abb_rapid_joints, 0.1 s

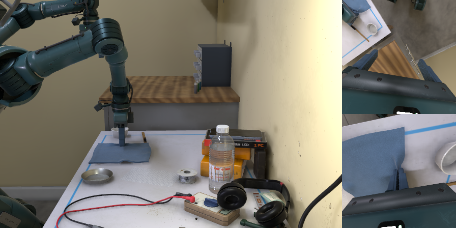R joints -53 132 27 115 101 -51 91, 398 -285 15, 0 0 -100, 65 76 0, 4. L joints 126 5 -104 63 -53 98 -124, 480 -1 317, 0 0 -100, 0 100 0, 110. Torso joints 277. Camera -403 -1336 456, 69 68 -25, 70 -71 -1
T_ROB_R: MoveAbsJ [-52.8,132.0,27.5,115.3,101.3,-51.3,90.7], vmax, fine, tool0;
T_ROB_R: g_MoveTo 3.8;
T_ROB_L: MoveAbsJ [126.2,4.9,-104.0,63.2,-53.3,97.8,-123.7], vmax, fine, tool0;
T_ROB_L: g_MoveTo 110.0;
Set_torso [277.2];

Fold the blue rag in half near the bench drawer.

T_ROB_R: MoveAbsJ [-53.4,132.0,27.5,115.0,101.3,-51.1,90.5], vmax, fine, tool0;
T_ROB_R: g_MoveTo 0.0;
T_ROB_L: MoveAbsJ [126.2,4.8,-104.0,63.0,-53.3,97.9,-123.8], vmax, fine, tool0;
